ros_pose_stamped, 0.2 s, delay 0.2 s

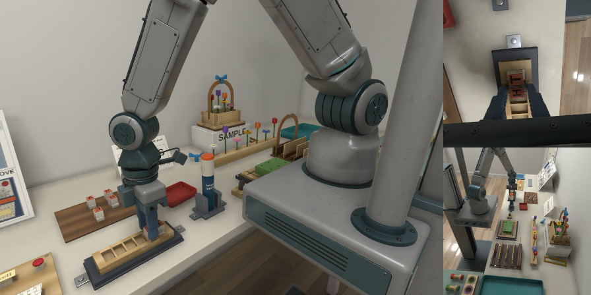R 280 391 47, 1 0 -100, -100 -1 -1, 32. Base. Camera -141 550 385, 71 -62 -34, -66 -75 0
pose: {position: {x: 0.2799, y: 0.3914, z: 0.0466}, orientation: {x: -0.711, y: 0.703, z: -0.003, w: 0.001}}
gripper: {position: 0.0322}
base: {forward: 0.0000, left: 0.0000, turn_left: 0.000}

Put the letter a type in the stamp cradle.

pose: {position: {x: 0.3180, y: 0.4007, z: 0.0832}, orientation: {x: -0.711, y: 0.703, z: -0.003, w: 0.001}}
gripper: {position: 0.0344}
base: {forward: 0.0001, left: 0.0000, turn_left: 0.000}
